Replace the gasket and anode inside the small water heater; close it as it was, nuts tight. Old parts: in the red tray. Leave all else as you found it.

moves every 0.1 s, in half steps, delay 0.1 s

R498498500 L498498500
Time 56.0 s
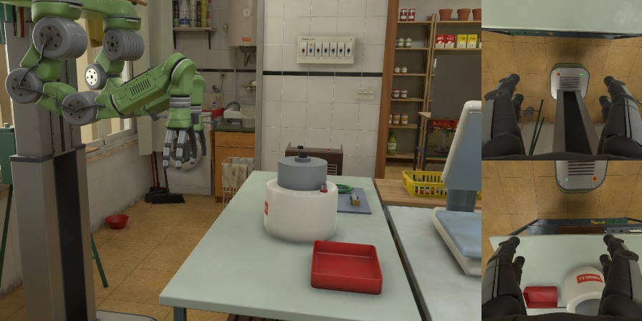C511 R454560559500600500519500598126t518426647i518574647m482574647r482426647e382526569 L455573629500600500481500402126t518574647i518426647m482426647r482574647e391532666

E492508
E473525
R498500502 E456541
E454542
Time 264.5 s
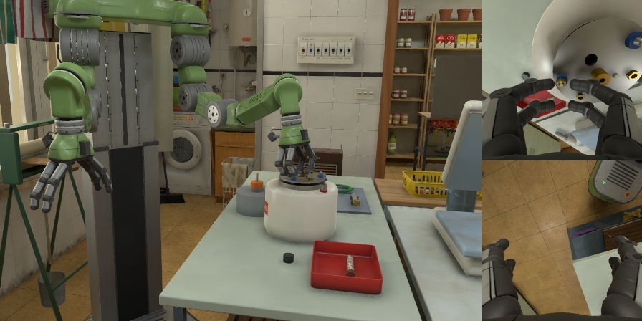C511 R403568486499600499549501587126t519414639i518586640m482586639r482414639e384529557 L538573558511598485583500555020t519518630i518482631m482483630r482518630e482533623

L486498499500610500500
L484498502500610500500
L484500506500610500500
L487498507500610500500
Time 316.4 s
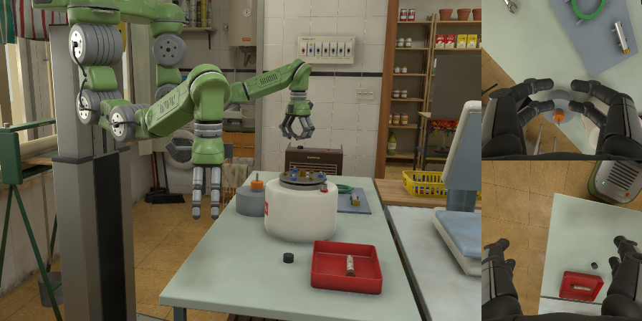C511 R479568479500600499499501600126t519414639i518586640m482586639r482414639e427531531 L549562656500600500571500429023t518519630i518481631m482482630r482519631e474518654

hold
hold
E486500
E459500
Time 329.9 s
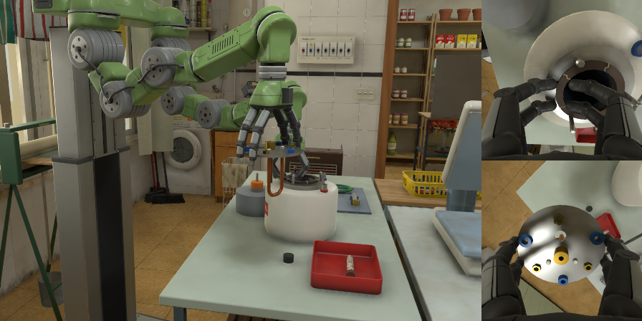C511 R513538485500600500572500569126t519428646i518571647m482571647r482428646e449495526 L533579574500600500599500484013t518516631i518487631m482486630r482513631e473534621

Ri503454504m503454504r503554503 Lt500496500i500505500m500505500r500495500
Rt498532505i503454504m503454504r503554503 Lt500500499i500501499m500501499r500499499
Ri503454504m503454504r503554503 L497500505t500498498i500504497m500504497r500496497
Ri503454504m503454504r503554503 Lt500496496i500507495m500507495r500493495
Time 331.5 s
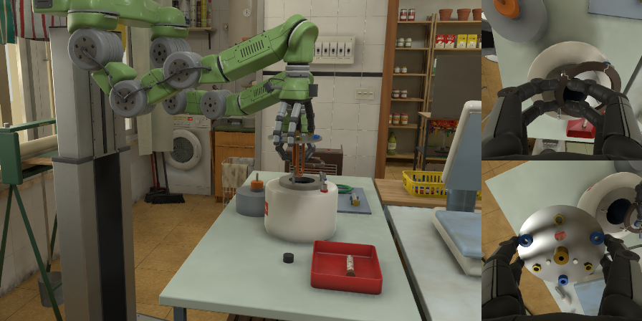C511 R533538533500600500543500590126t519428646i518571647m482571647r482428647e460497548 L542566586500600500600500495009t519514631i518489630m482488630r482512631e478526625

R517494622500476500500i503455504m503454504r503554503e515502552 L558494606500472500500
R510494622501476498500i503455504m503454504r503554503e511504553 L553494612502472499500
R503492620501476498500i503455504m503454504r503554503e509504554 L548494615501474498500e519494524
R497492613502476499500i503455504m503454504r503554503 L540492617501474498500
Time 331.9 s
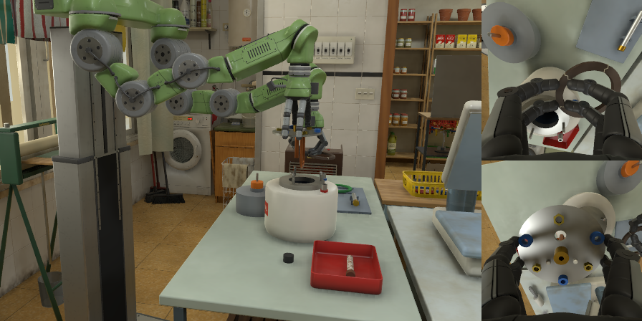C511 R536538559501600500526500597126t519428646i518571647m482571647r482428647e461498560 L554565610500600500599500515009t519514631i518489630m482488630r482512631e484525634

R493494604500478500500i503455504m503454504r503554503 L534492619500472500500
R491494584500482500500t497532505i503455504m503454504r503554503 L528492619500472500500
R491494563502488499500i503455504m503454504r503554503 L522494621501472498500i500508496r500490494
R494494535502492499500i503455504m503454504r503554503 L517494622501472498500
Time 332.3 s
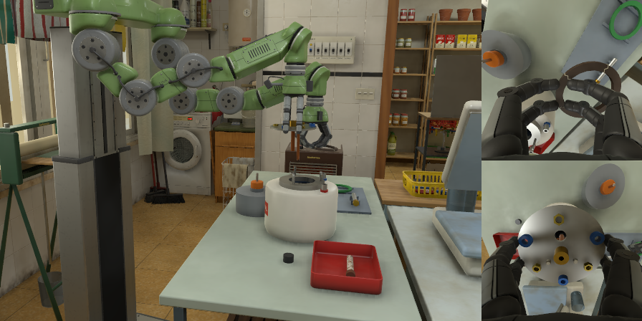C511 R536538577500600500513500599126t519428646i518571647m482571647r482428647e461498568 L561565632500600500594501533009t519514631i518489630m482488630r482512631e487524643

R493494512i503455504m503454504r503554503 L510494620502472499500
Ri503455504m503454504r503554503 L502494622502472499500
Ri503455504m503454504r503554503 L496492624502472499500
Ri503455504m503454504r503554503 L490490624502474499500
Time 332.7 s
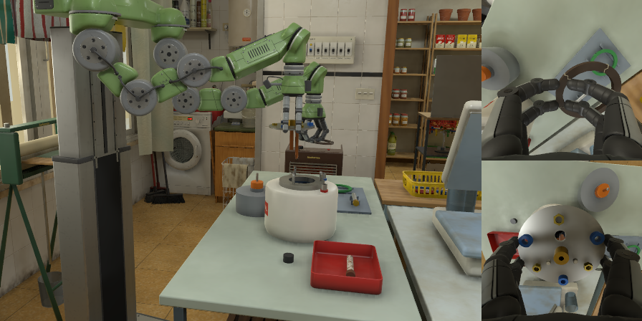C511 R535538580500600500511500599126t519428646i518571647m482571647r482428647e461497570 L563564662500600500584500554009t519514631i518489630m482488630r482512631e489524657

Ri503455504m503454504r503554503 L484492625502474499500
Rt498533505i503455504m503454504r503554503 L477494623500472500500
Ri503455504m503454504r503554503 L471494623500472500500
Ri503455504m503454504r503554503 L464494621502472499500
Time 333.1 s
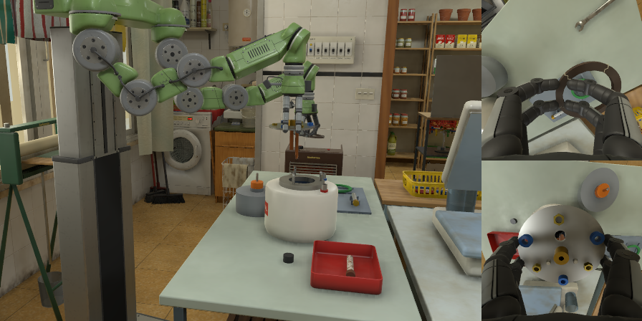C511 R535538580500600500511500599126t519428647i518571647m482571647r482428647e461497570 L560563690500600499571501570009t519514631i518489630m482488630r482512631e488522669

Ri503455504m503454504r503554503 L459492618502472499500
Ri503455504m503454504r503554503 L452492616502472499500
Ri503455504m503454504r503554503 L446492616502474499500
Rt497533505i503456504m503454504r503554503 L443494606502474499500r501489493
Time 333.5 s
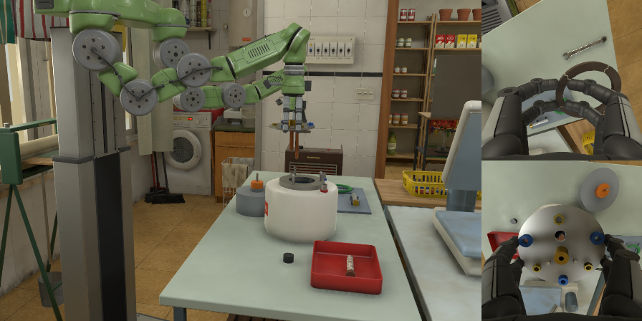C511 R535538580500600500511500599126t519428647i518571647m482571647r482428647e461497570 L551562715500600500556500583009t519514631i518489630m482488630r482512631e484522681

Ri503456504m503454504r503554503 L444494593502476499500
Ri503456504m503454504r503554503 L451494575502482499500
Ri503455504m503454504r503554503 L462494555500486500500
Ri503455504m503454504r503554503 L475496530500492500500
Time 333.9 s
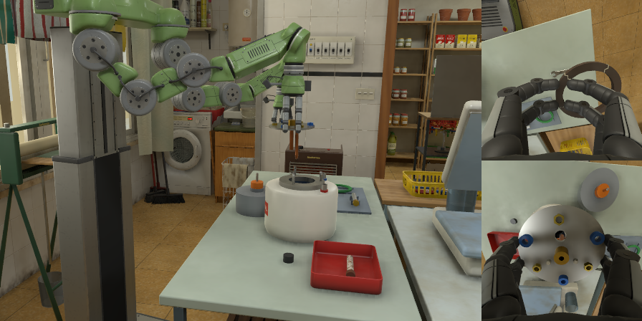C511 R535538580500600500511500599126t519428647i518571647m482571647r482429647e461497570 L542562731501600500544500590009t519514631i518489630m482488630r482512631e481522687

Ri503455504m503454504r503554503 L486498510
Ri503455504m503454504r503554503 L494496500502498501500
Ri503455504m503454504r503554503
Ri503455504m503454504r503554503
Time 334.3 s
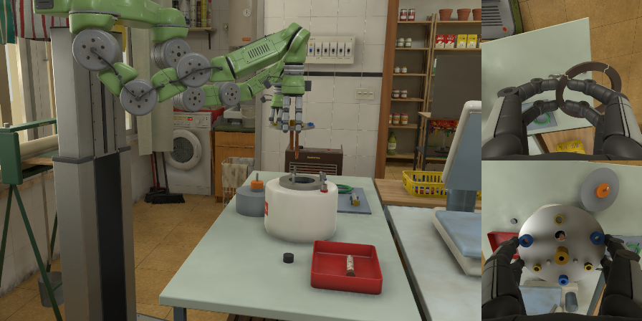C511 R535538580500600500511500599126t519429647i518571647m482571647r482429647e461497570 L540561734500600500541500591009t519514631i518489630m482488630r482512631e480521689

R496494499i503455504m503454504r503554503
Ri503455504m503454504r503554503
Ri503455504m503454504r503554502
Ri503455504m503454504r503554502 L494496495
Ri503455504m503454504r503554502
Ri503455504m503454504r503554502 Li501508497m501508496r501489493
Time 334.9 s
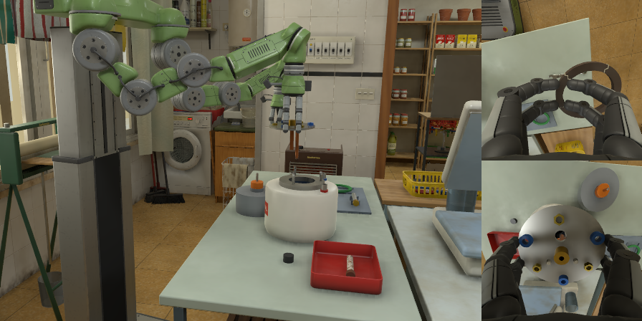C511 R535538580500600500511500599126t519429647i518571647m482571647r482429647e461497570 L540561733500600500541500591009t519514631i518489630m482488630r482512631e480521689

Ri503455504m503454504r503554502
Ri503455504m503454504r503554502
Ri503455504m503454504r503553502 B500500499
Ri503455504m503454504r503553502 B501494490
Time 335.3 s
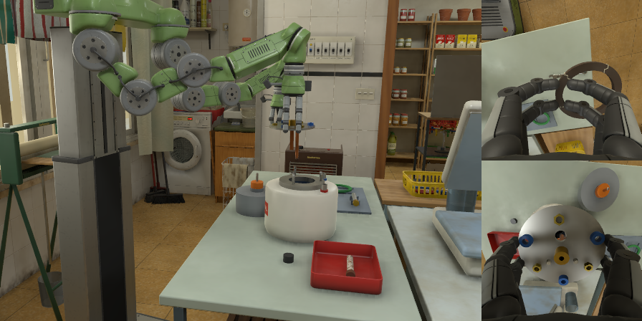C511 R535538580500600500511500599126t519429647i518571647m482571647r482429647e461497570 L540561733500600500541500591009t519514631i518489631m482488631r482511631e480521689

Ri503455504m503454504r503553502 B504483474
Ri503455504m503453504r503553502 B506472457
Ri503455504m503453504r503553502 Lt500495498i501508496m501508496r501489493 B508464444
Ri503455504m503453504r503553502 Li501508496m501508496r501489493 B508460437
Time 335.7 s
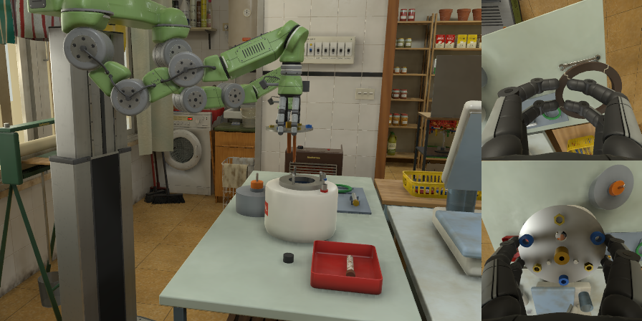C511 R529538554500600500522500597126t519429647i518571647m482572647r482429647e454498552 L550562707500600500551500586009t519514631i518489631m482488631r482511631e486521668

Ri503455504m503453504r503553502 L494492492i501508496m501508496r501489493 B508460437
Ri503455504m503453504r503553502 Li501508495m501508495r501489492 B507465445
Ri503455504m503453504r503553502 Li501508495m501508495r501489493 B506474458
Ri503455504m503453504r503553502 L497504518i501508495m501509495r501489493 B503485476
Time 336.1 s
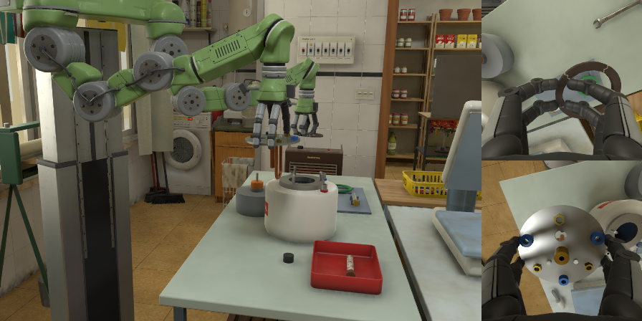C511 R513538516501600501538499593126t519429647i518571647m482572647r482429647e440497529 L559560662500600501565499576009t519514631i518489631m482488630r482511631e491521638

Ri503455504m503453504r503553502 L500506514497500499500i501508495m501509496r501490493 B502493488
Ri503455504m503453504r503553502 Li501508495m501509496r501490493 B505492484
Ri503455504m503453504r503553502 Li501508495m501509496r501490493 B512483467
Ri503455504m503453504r503553502 Li501508495m501508496r501490493 B517473451
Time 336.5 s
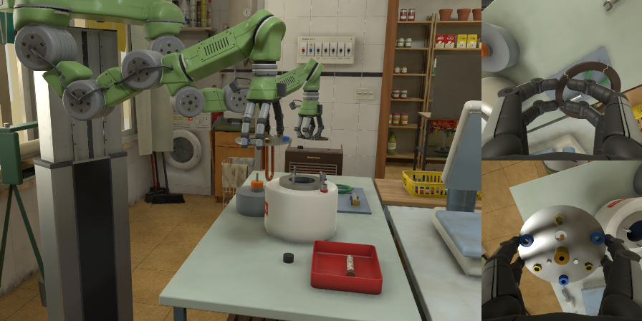C511 R509537508500600499543501590126t519429647i518571647m482572646r482429647e435497520 L564563651500600499569501572009t519514631i518489631m482488630r482511631e492521626

Ri503455504m503453504r503553502 Li501508495m501508496r501490493 B521466440
Ri503455504m503453504r503553502 Li501508495m501508496r501490493 B522464436
Ri503455504m503453504r503553502 Li501508495m501508496r501490493 B521466440
Ri503455504m503453504r503553502 Li501508495m501508496r501490493 B517472451
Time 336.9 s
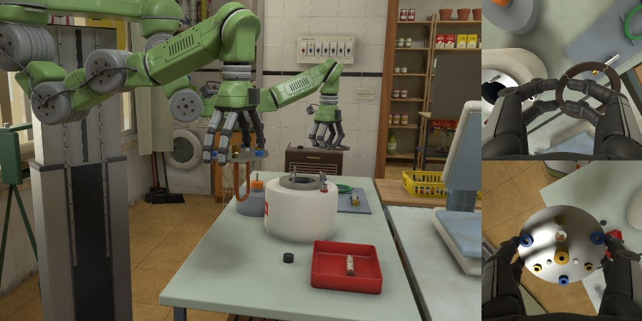C511 R491538469500600501558499582126t519429647i518571647m482572647r482429647e423498501 L568561602500600501580499560009t519514631i518489631m482488630r482511631e494521598

Ri503455504m503453504r503553502 Li501508495m501508496r501490493 B512481466
Ri503455504m503453504r503553502 Li501508495m501508496r501490494 B505492484
Ri503455504m503453504r503553502 Li501508495m501508496r501490494 B505497488
Ri503455504m503453504r503553502 Li502508495m501508496r501490494 B513493477
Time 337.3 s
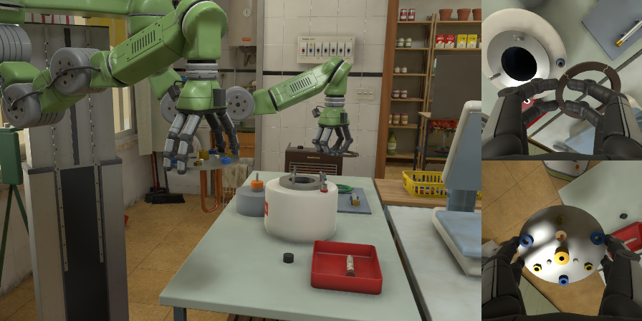C511 R479537455501600500565500576126t519429647i518571647m482572646r482429647e412497488 L568561580500600500585500553009t519514631i518489631m482488630r482511631e494521576

Ri503455504m503453504r503553502 Li502508495m502508496r501490494 B524484459
Ri503455504m503453504r503553502 Li502508495m502508496r502490494 B532478445
Ri503455504m503453504r503553502 Lt500495497i502508495m502508496r502490494 B536475437
Ri503455504m503453504r503553502 Li502508495m502508496r502490494 B535474437
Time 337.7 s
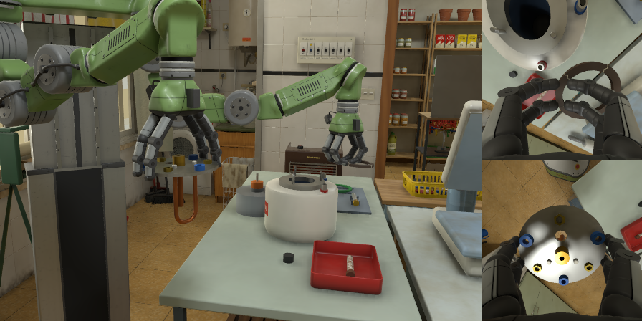C511 R462538426500600500575500566126t519429647i518571647m482572646r482429647e400498469 L569562537500600500592500539009t519514631i518489631m482488630r482511631e494521544

Ri503455504m503453504r503553502 Li502509495m502508496r502490494 B531477446
Ri503455504m503453504r503553502 Li502509495m502508496r502490494 B523484460
Ri503455504m503453504r503553502 Li502509495m502508496r502490494 B512492478
Ri503455504m503453504r503553502 Li502509495m502508496r502490494
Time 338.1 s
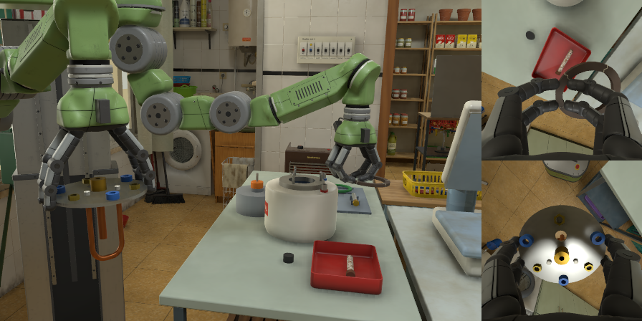C511 R443538403501600500583499556126t519429647i518571647m482572646r482429647e388497456 L563561500501600501596499527009t519514631i518489631m482488630r482511631e491521518

Ri503455504m503453504r503553502 Li502509495m502508496r502490494
Ri503455504m503453504r503552502 Li502509495m502508497r502490494
Ri503455504m503453504r503552502 Li502509495m502508497r502490494
Ri503455504m503453504r503552502 Li502509495m502508497r502490494
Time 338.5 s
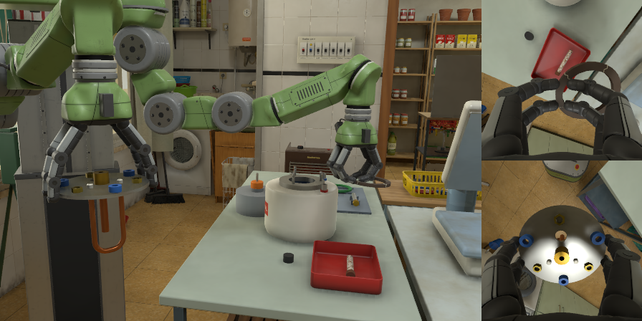C511 R445537407500600499583500556126t519429647i518571647m482572646r482429647e388497456 L564562503500600500596500528009t519514631i518489631m482488630r482511631e491521519

Ri503455504m503453504r503552502 Li502509495m502508496r502490494
Ri503455504m503453504r503552502 Li502509494m502508496r502490494
Ri503455504m503453504r503552502 Li502509494m502508496r502490494
Ri503455504m503453504r503552502 Li502509494m502508496r502490494
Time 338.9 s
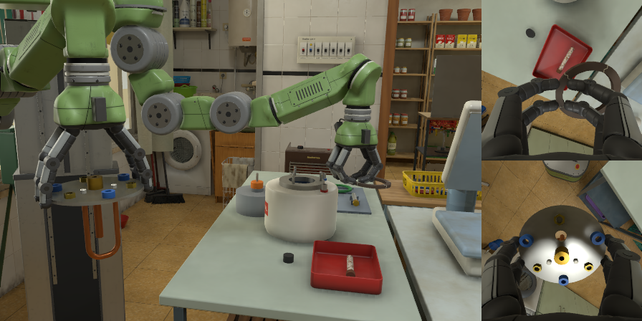C511 R443538404500600500583500556126t519429647i518571647m482572646r482429647e388497455 L563561500500600500596500527009t519514631i518489631m482488631r482511631e491521518

Ri503455504m503453504r503552502 Li502509494m502508496r502490493
Ri503455504m503453504r503552502 Li502509494m502508496r502490493 E508500
Ri503455504m503453504r503552502 L495496498i502509494m502508496r502490493 E531500
Ri503455504m503453504r503552502 Li502509494m502508496r502490493 E564500
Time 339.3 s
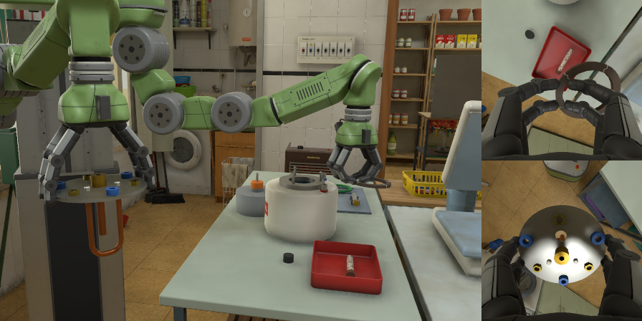C511 R444538405500600500583500556126t519429647i518571647m482572646r482429647e388497455 L564562501500600500596500528009t519514631i518489631m482488630r482511631e491521518

Ri503455504m503453504r503552502 Li502509495m502508497r502490494 E596500
Ri503455504m503453504r503552502 Li502509495m502508497r502490494 E616500
Ri503455504m503453504r503552502 Li502509494m502508496r502490493 E617500
Ri503455504m503453504r503552502 Li502509494m502508496r502490494 E599500
